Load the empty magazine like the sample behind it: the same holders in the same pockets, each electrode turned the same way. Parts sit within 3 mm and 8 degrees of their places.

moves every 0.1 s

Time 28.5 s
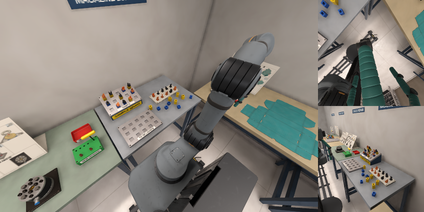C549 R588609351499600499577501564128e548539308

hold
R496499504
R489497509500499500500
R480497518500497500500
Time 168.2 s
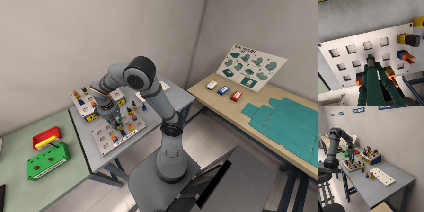C549 R433649338500600500533500594031e483546326

R500503501
hold
hold
R500501501500500500510
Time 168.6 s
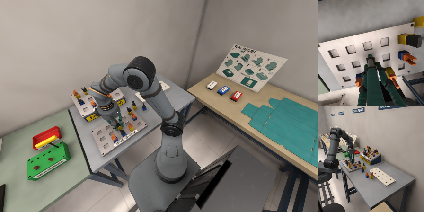C549 R433649338500600500533500594031e483546326

R500501501500500500508
hold
hold
R500495499
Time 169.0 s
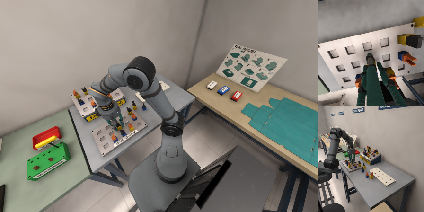C549 R433650339500600500533500594039e483547326

R500486499
R500475500
R500465501
R501458501
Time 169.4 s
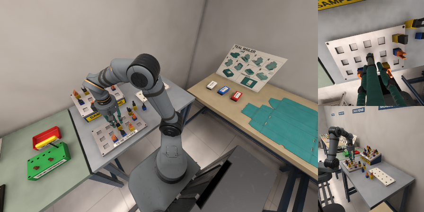C549 R433637339500600500533500594039e487544325

R503457503
R505465506
R507478509500501499500
R512489515500502499500
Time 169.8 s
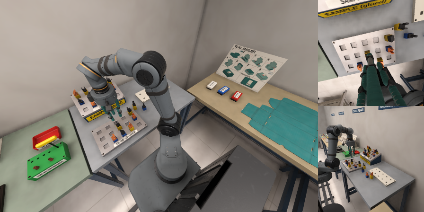C549 R436624342500600500534500594039e491541324

R518497523
R525500531500502500500
R532500538500503500500
R536500542501504500503
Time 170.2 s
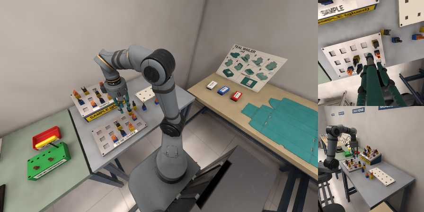C549 R448623356500600500538500593039e498541327

R537501543501504500500
R536505543500504499500
R536510544500503499500
R532517540501503499500
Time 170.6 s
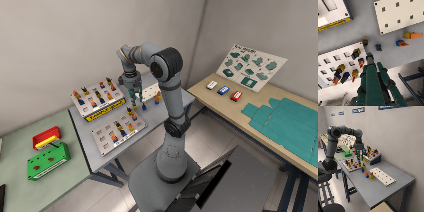C549 R464627375500600499542501591042e504542333

R525524531501502500500e508508516
R516526519501501500500
R507521509
R502514503
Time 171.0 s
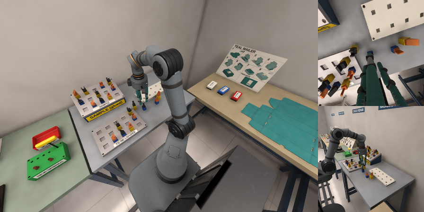C549 R470637382500600500544500590042e506545339

hold
R500501500
hold
hold
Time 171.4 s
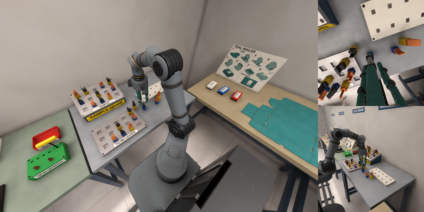C549 R470637382500600500544500590042e506545339

R500506501500501500500
R500514502
R500523502
R500528501
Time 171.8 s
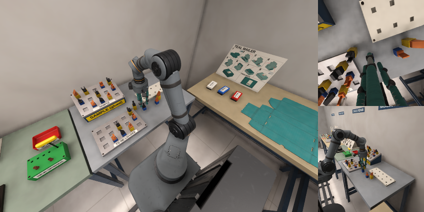C549 R470645383500600500544500590042e505546341

R500526500
R500520500
R500514500
R500509500500500500482
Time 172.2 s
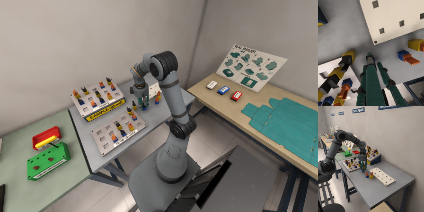C549 R470653383500600500544500590042e502549344

hold
R500501500
R500500500
hold
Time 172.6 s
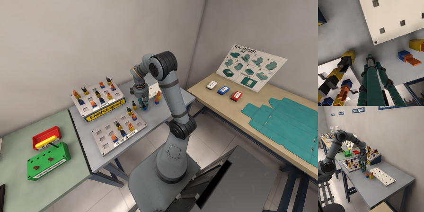C549 R470654383500600500545500590031e502549344

hold
hold
R500500500500500500490
R500499500
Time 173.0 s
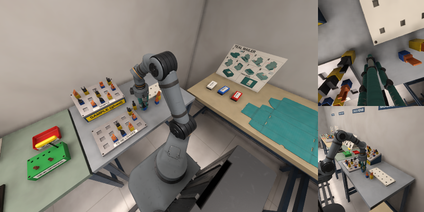C549 R470654383500600500545500590031e502549344

R500491500
R499480499
R497467497
R494458494500499500500
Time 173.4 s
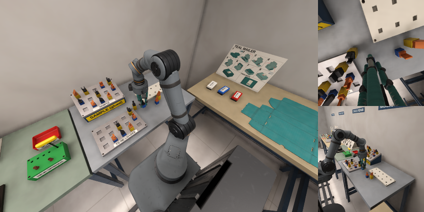C549 R469643382500600500544500590030e504547341

R489453487
R482453479
R473460470500499499500
R466471463500498499500
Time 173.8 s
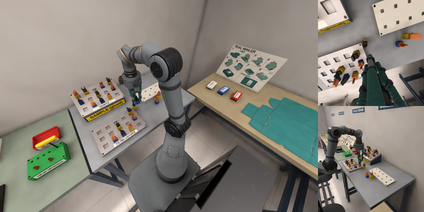C549 R460624372500600501543499590030e504542333

R461482459499498499500
R460492457499498500500
R459498457499497500500
R459500456499497501500
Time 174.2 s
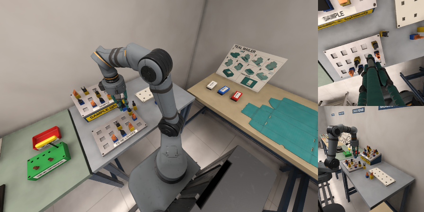C549 R442621353501600500540499592030e496541327

R459500457499497501500e476504493
R460500457
R460504457500498501500
R460509457500497501500
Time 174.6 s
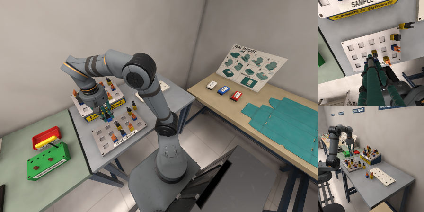C549 R424622334500600501537499593030e484543323

R463518460
R468527465499499501500
R477534474499499501500
R486536485
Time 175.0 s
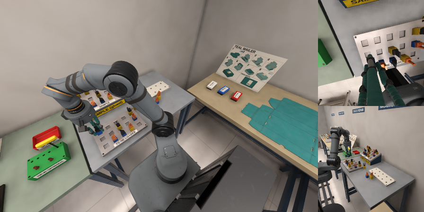C549 R412635321501600501535499594030e470547319

R493530493
R498521498
R500510501
R501503501
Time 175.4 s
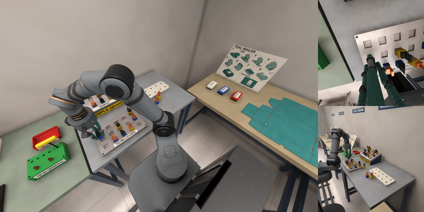C549 R411642320500600500535500594030e466549318

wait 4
R500500501
hold
hold
hold
R499506501
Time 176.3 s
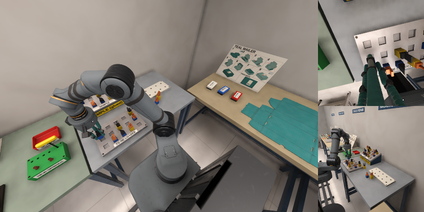C549 R411643320500600500535500594030e467549318

R499512502
R500512501
R500510500
R500508500
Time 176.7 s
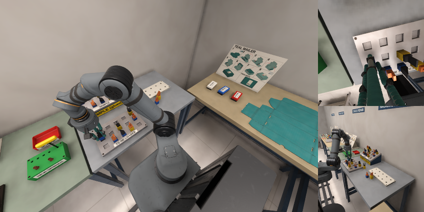C549 R411647321500600500535500594030e465551318

R500506500
R500505500
R500505500
R500506501e499505501
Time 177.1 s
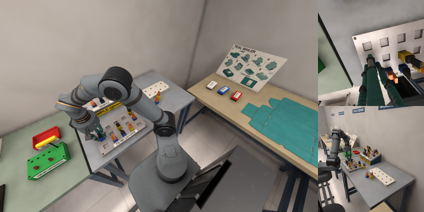C549 R411650320500600500535500594030e464551319

R499507501e501506501
hold
hold
hold
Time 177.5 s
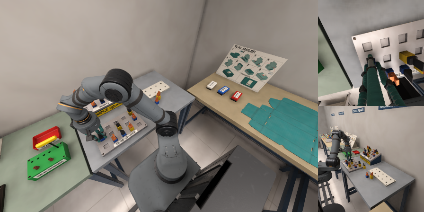C549 R411652320500600500534500594030e464553319

R499501501501500500510
R499501501501500500508
hold
hold
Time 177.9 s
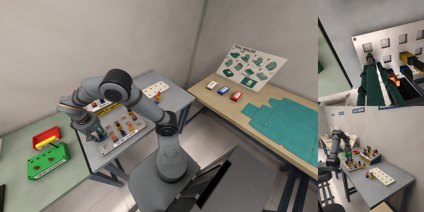C549 R411652321500600501534499594039e464553318

R501495500
R501487500
R500476500500499500500
R500466500500498500500
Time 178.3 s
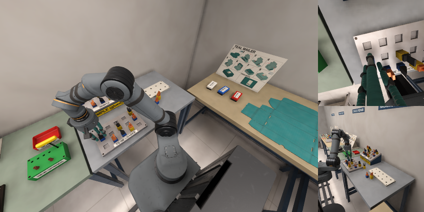C549 R411644321500600501533499594039e466551318

R502463502500498500500
R503464505500497500500
R505472509500496499500
R508484513500495499500
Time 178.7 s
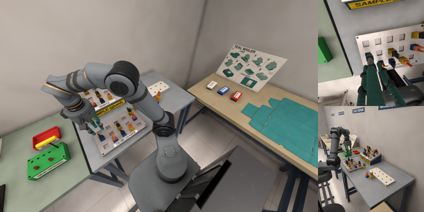C549 R412630323499600501529500596039e470547319

R511495519500493499500
R516499526500490499500
R520500532500486500500
R523500537500483500500
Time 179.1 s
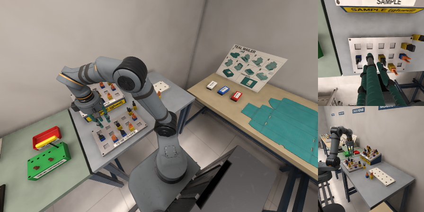C549 R420629335499600500511500599039e476545323

R524500538501480499503
R524500538501479499500
R524500537501479500500
R525500537500479500500
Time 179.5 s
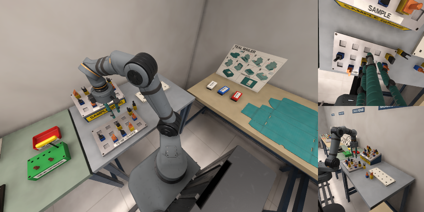C549 R431629352499600500479500598042e484545329

R524500537500480499500
R523500537501480499500
R524501538501480499500
R525502540501480500500
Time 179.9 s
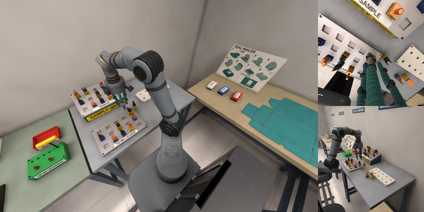C549 R442630368500600500451500587042e489545335

R524503538501483500500
R521505534501486499500
R516506526501490499500
R510508518501494500500
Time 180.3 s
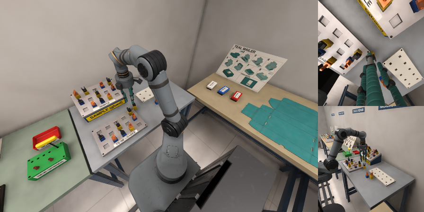C549 R450632381500600500435500576042e492547341

R506507510501497500500
hold
R500500500500500500500
hold
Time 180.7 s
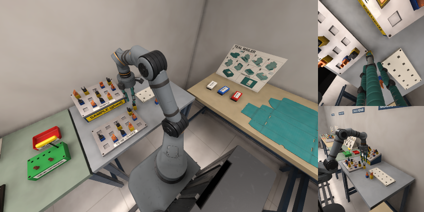C549 R451633383500600500434500575042e492548342

hold
R500502500500496500500
R500503499500491500500
R500505499500488500500
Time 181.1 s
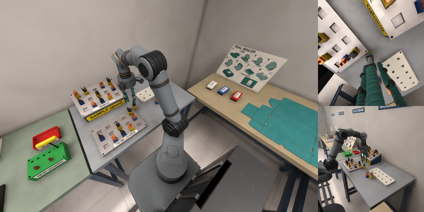C549 R451634383500600500428500569042e492548342

R500507499500487500500
R500514499500491500500
R500522500
R501528501e499509506
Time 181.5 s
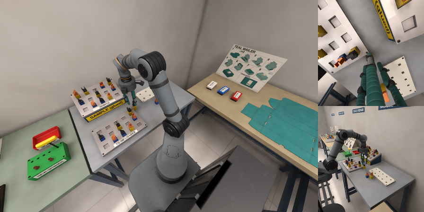C549 R451642383500600500421500561042e491549344

R500530500e499511506
R500523500
R500513500500500501483
R500506500
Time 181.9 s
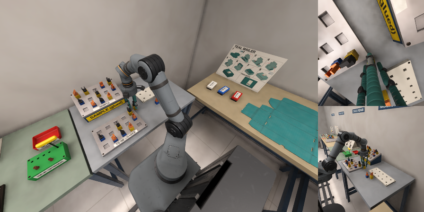C549 R451651383500600500421500561037e491553346

hold
hold
hold
hold
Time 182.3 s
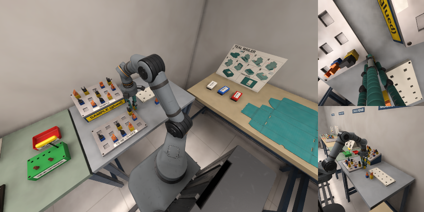C549 R451651383500600500421500561031e491553346

hold
R500500500501500500490
R500498500
R500490500
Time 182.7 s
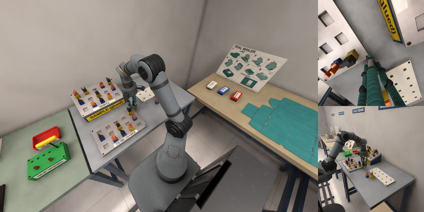C549 R451650383500600501421499561031e491552345

R500480500499501500500
R499466499499503500500
R498455497500505499500
R495448493500507499500
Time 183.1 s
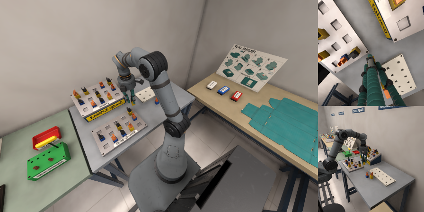C549 R451633382499600500424499565031e493549342

R492448489500509499500
R487460485500511499500
R483473481499514500500
R478487476499519500500
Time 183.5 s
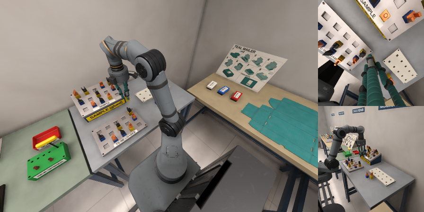C549 R444618375499600500438499579031e491545338

R475496473500523500500
R474500471500525500500
R473501471499526500500
R473501472499526500500
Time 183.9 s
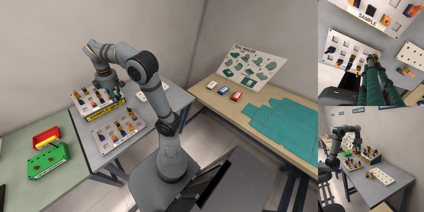C549 R433618362500600500473500596031e484545333

R472502472499526501500
R473505471499526501500
R473509470500526501500
R473516470500524501500e483507493
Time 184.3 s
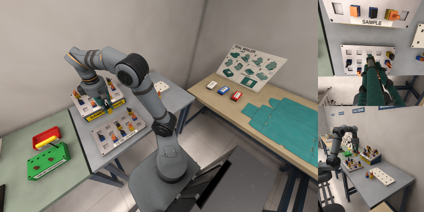C549 R421621350500600501511499599031e476545329

R474524471499521501500e482509494
R480532477499516501500
R487536485499510501500
R494531492500506501500
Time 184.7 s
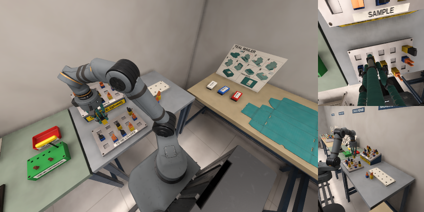C549 R413635341501600500532500595031e469549327

R498521498500503501500
R500510500
hold
hold
hold
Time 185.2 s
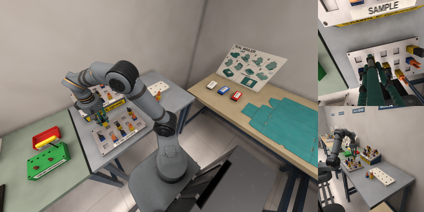C549 R412639341500600500534500594031e468550327

hold
R501507500
R502513500
R502513500
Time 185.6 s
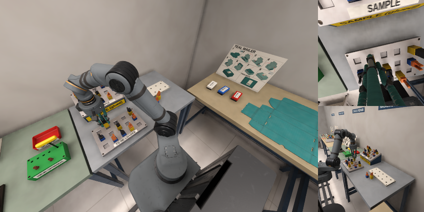C549 R413643341500600501534500594031e468551327

R500510499
R500508499
R500506500
R500504501
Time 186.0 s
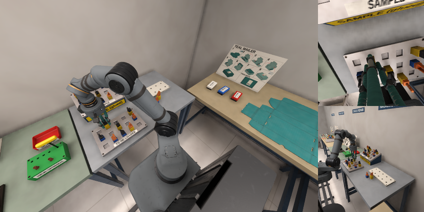C549 R413646340500600500534500594031e467552327

R500504500
R500506501
R500506501
hold
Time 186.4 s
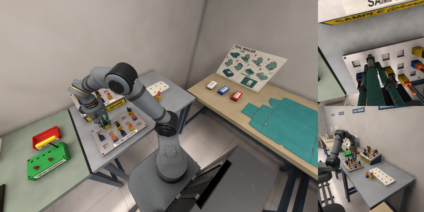C549 R413648341500600500534500594031e466552328

hold
R499502501500500500510
R499502501501500500508
R500501500
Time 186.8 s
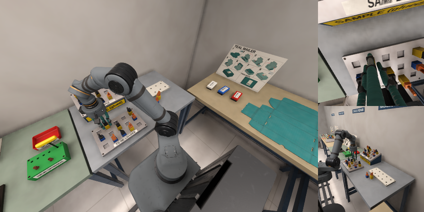C549 R413649341500600501534499594039e466553327

R501499499500500500500
R500498499
R500491500
R500482500
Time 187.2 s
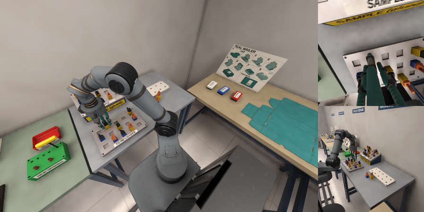C549 R413646341500600501534500594039e467552327

R500470500
R501463501
R503462502
R506466505
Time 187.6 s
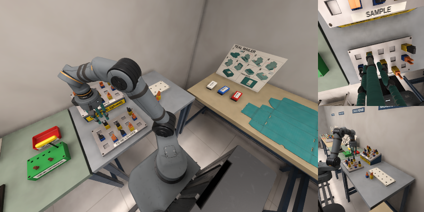C549 R414630341499600501534500594039e470548326

R511478508
R516490511
R524497518
R532499524
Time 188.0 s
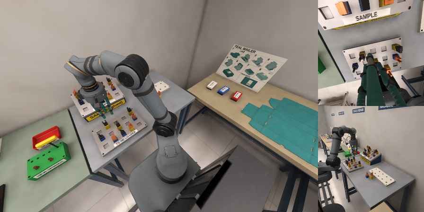C549 R423626348499600501534500594039e477545327

R540500529
R545500533
R547500534
R547500533500500499503
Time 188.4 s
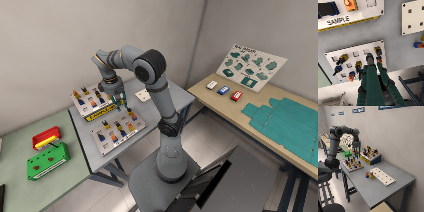C549 R442626361499600500534500594039e491543330

R547500533
R548500534e528500509
R548499533
R548500533
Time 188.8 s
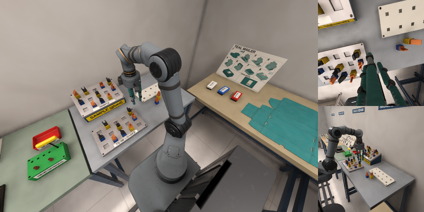C549 R463626376499600500534500594042e503543334

R547501533
R547502535
R547505534501501499500
R545509533
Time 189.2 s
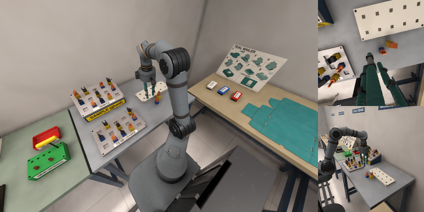C549 R484627390499600500534500594042e512544339

R538515527
R529520522
R517521513
R507517506
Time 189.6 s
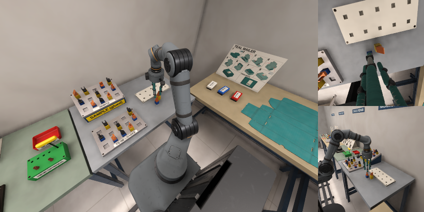C549 R495636398500600500534500594042e516546345

R501509501
hold
hold
hold
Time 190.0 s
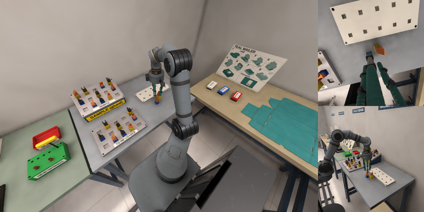C549 R496637398500600500534500594042e516547346

R499507500
R499515499
R499523499
R499528500
